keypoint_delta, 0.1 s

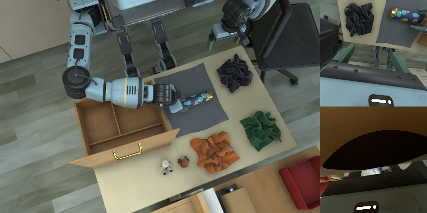R 110 1180 445, 47 87 18, -35 0 94, 60. L 259 987 621, 0 100 0, -96 0 -28, 103. Base. Camera 2017, 1 94 34, 100 -1 0

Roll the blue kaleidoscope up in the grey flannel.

R497483498 L501509486501499516500499482 B500500500
